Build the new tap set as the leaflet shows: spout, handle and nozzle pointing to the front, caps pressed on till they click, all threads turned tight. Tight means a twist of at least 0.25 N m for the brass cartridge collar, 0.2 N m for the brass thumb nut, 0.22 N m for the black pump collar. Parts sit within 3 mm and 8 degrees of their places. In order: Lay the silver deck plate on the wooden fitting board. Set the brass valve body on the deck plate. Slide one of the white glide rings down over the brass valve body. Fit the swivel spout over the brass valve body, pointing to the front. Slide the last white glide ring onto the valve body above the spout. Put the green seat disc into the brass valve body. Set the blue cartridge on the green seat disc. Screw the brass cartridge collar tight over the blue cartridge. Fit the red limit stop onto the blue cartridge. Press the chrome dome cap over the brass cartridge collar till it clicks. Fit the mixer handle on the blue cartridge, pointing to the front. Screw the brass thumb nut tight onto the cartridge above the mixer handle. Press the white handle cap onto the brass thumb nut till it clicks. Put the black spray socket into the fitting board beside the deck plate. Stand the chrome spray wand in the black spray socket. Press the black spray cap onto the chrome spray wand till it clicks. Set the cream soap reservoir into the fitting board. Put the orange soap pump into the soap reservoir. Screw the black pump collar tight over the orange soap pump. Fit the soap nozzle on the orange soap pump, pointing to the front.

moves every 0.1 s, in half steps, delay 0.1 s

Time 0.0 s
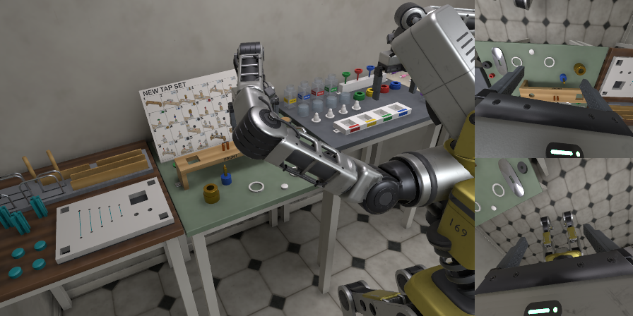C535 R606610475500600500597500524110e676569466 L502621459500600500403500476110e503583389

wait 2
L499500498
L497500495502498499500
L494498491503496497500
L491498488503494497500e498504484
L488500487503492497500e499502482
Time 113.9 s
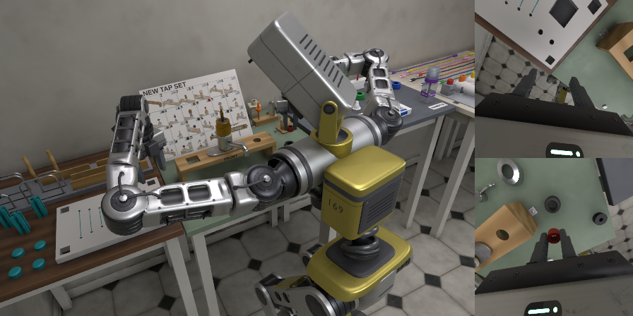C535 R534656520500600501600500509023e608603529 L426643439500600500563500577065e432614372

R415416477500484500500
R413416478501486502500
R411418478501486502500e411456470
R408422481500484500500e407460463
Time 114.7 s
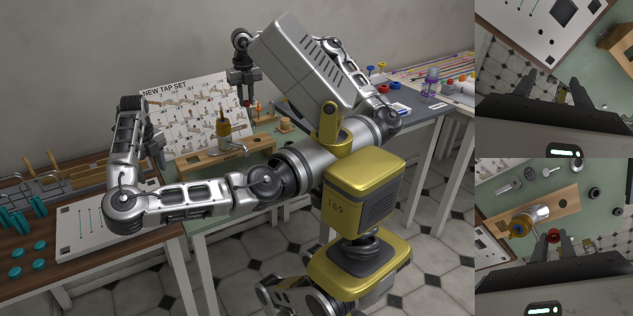C535 R494624511501600500595499532023e566587517 L426643439500600500563500577065e432614372

R407480484501490502500
R427492489502492501500
R457502495
R483508498
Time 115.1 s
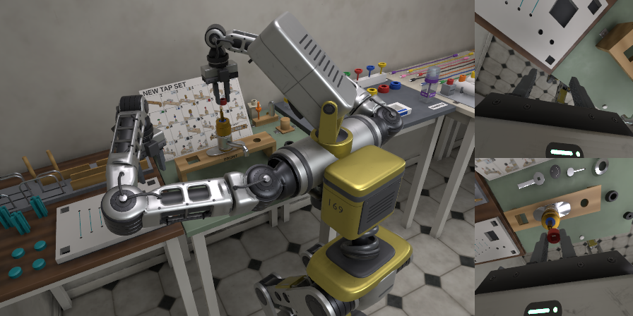C535 R476620507500600501592500540023e545588502 L426643439500600500563500577065e432614372

R497506503
hold
hold
R500500500
hold
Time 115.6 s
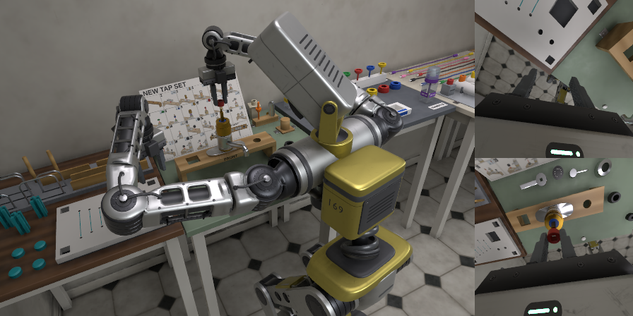C535 R475621507500600501592500539023e543589500 L426643439500600500563500577065e432614372

R500508500498510501500
R500518500498522501500
R500526500498518499500
R500528500499508498500
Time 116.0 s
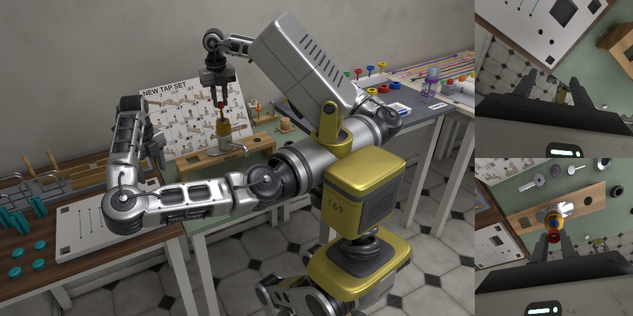C535 R475623507500600500595500531023e543590501 L426643439500600500563500577065e432614372

R500526500500502500500
R500522500
R500528500
R500540500
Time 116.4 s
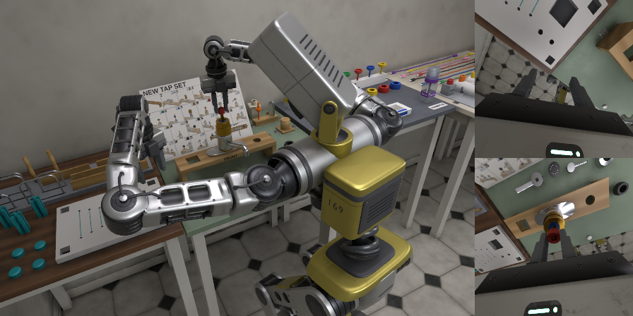C535 R474628507499600500596500529023e544592504 L426643439500600500563500577065e432614372

R500546500
R500540500
R500532500
R500528500
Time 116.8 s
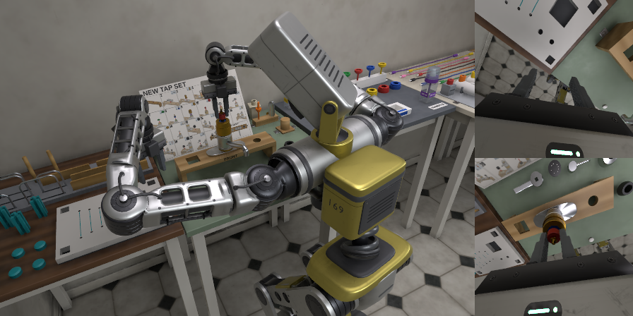C535 R474633507499600500596501529023e545594507 L426643439500600500563500577065e432614372

R500526500
R500526500
R500526500
R500526500
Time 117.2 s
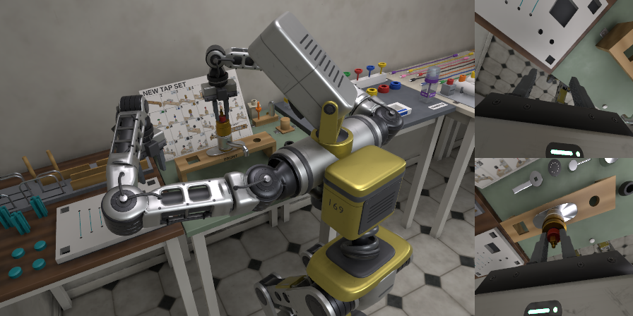C535 R474635507499600500596501529023e546594507 L426643439500600500563500577065e432614372

R500526500
R500528500
hold
hold
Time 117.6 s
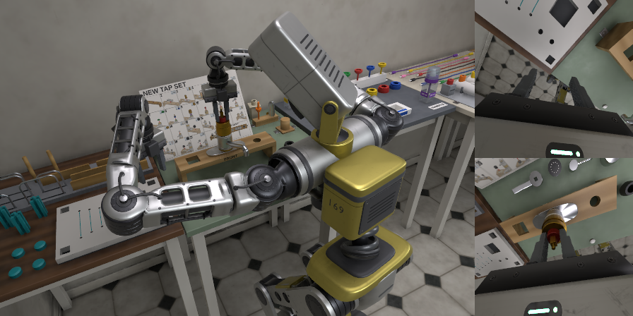C535 R474636507499600500596501529024e546595508 L426642439500600500563500577065e432614372

hold
R500514500
R500504500500500500500
R500500500
R500500500500500500511
hold
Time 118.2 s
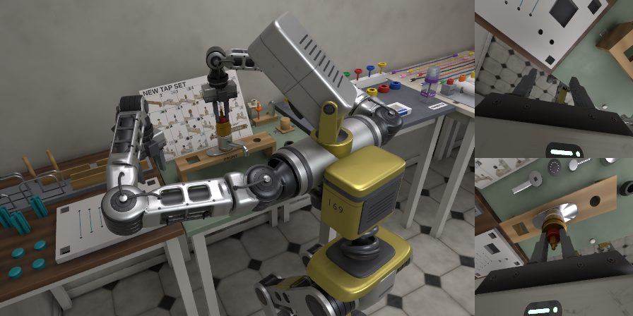C535 R474636507499600500596501529023e546595508 L426643439500600500563500577065e432614372

hold
hold
R500496500
R500476500
R500454500
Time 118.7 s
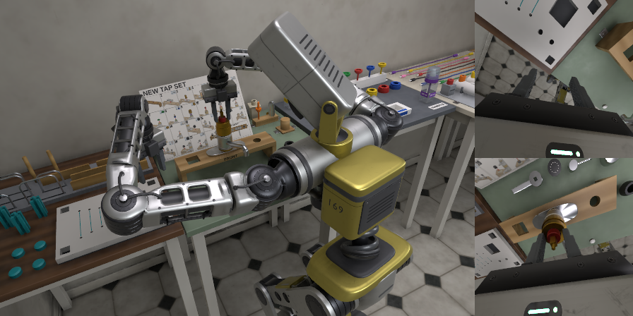C535 R474636507499600500596501529034e546595508 L426643439500600500563500577065e432614372

R500440500
R506438509500502500508
R527454538500512500500
R550480569500520500514
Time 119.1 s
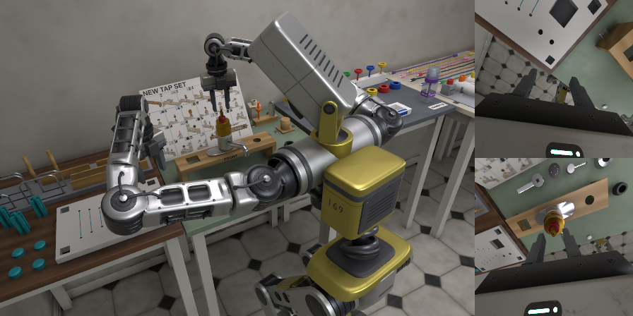C535 R475625508499600500596501528036e545591504 L426643439500600500563500577065e432614372

R560524583498526501500
R561562579500526500508e570516566
R559584571499526498500
R556590563499528498507
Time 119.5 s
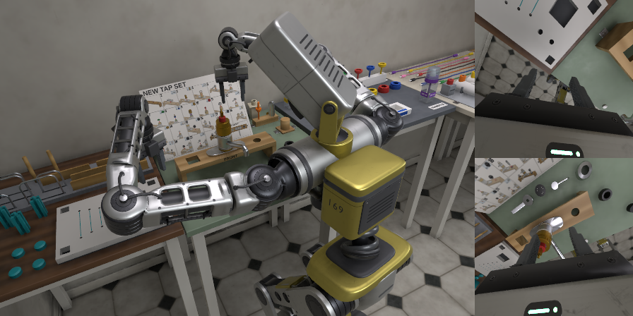C535 R486628523499600500599501511058e556591514 L426643439500600500563500577065e432614372

R555594560500528500500
R555596558500526500503
R554596556500526500500
R554596554499526498500
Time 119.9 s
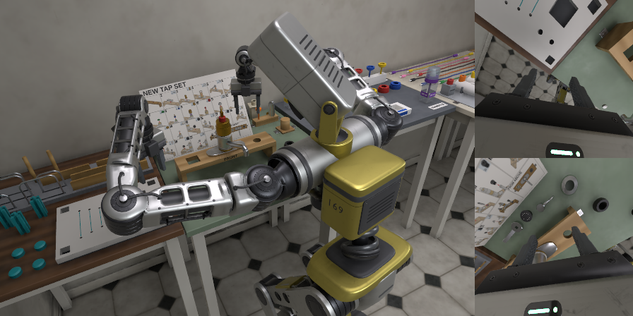C535 R499648536499600500600501491068e570599525 L426643439500600500563500577065e432614372

R554596554499526498500
R553594552500526500500
R545578544500522500500e535528513
R534560532500516500500
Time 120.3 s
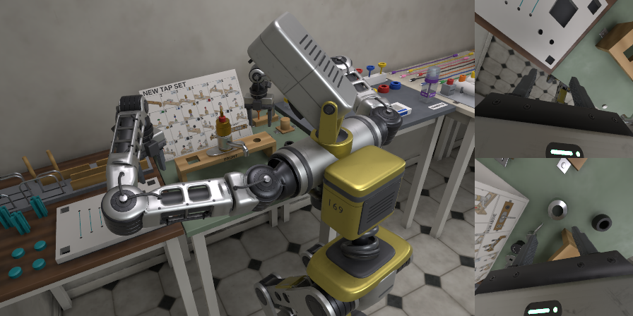C535 R510669548500600500596500472068e580609531 L426643439500600500563500577065e432614372

R517536516500508500500
R506520507
hold
R500502500
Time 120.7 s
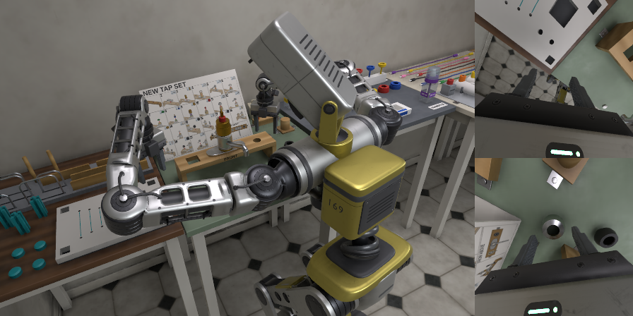C535 R515678552500600500594500465068e583612532 L426643439500600500563500577065e432614372

hold
hold
R498516501502502499500
R498534501
R498542501
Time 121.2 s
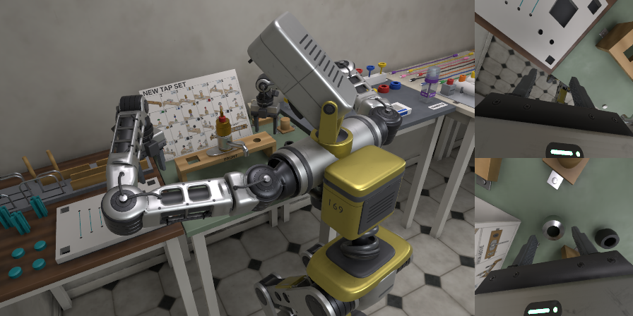C535 R515679552500600500593500464068e583613532 L426643439500600500563500577065e432614372

R498538501
R500528500
R500520500
R500510500
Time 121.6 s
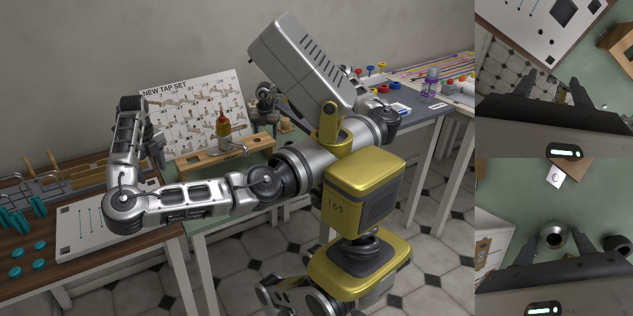C535 R514687552500600501593500464068e582617533 L426643439500600500563500577065e432614372

R500504500
hold
R500500500500500500475
hold
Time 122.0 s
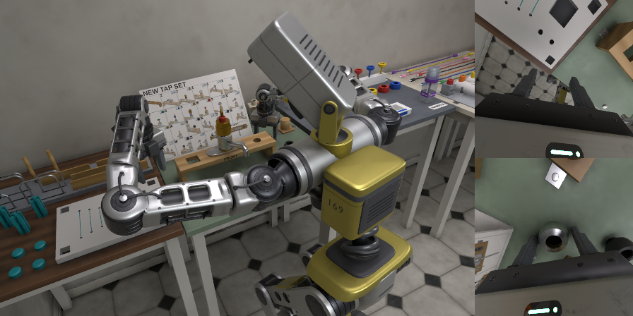C535 R514688552500600501593500464068e582617533 L426643439500600500563500577065e432614372

hold
hold
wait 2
R497478497
R492454492
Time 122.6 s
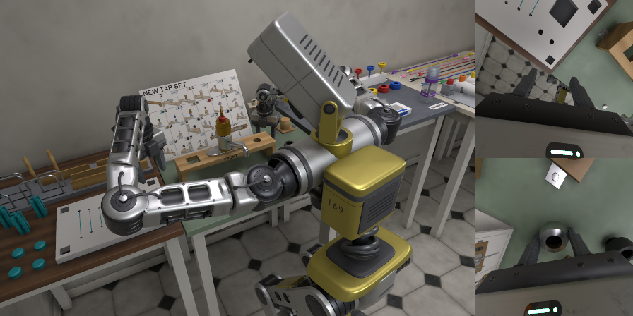C535 R514688552500600501593500464053e582617533 L426643439500600500563500577065e432614372

R481426484
R471408477
R467396471
R466394468
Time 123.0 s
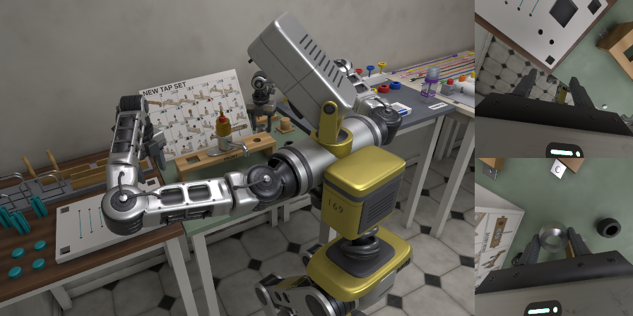C535 R510671549500600501593500464053e580611531 L426643439500600500563500577065e432614372

R468394465e469446477
R465396462
R461398457
R458404451
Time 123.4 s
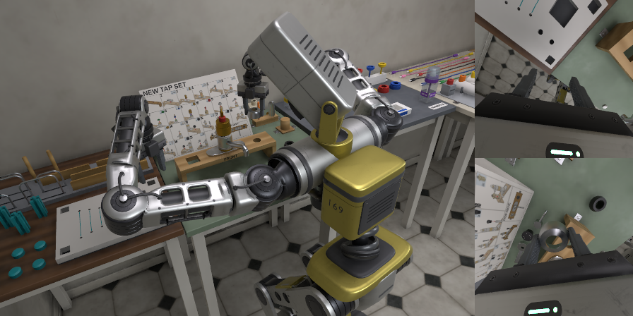C535 R502649541500600501593500464053e574600527 L426643439500600500563500577065e432614372

R454410444
R450416439
R444426432
R438438425
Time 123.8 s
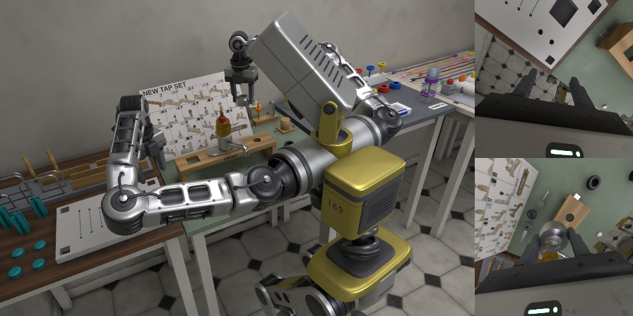C535 R492629528500600501593500464053e563592519 L426643439500600500563500577065e432614372

R435452420
R435466420
R445482434
R460496453
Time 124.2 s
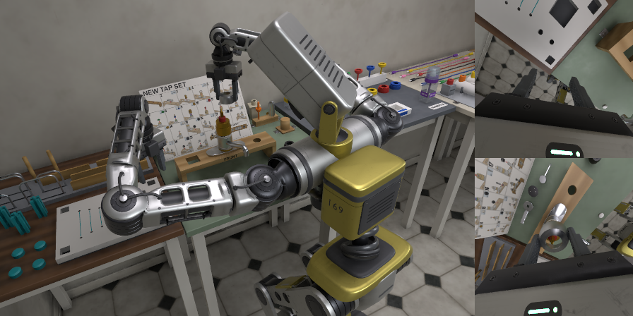C535 R479620512500600501593500464053e548588505 L426643439500600500563500577065e432614372

R477504475
R492508492
hold
hold
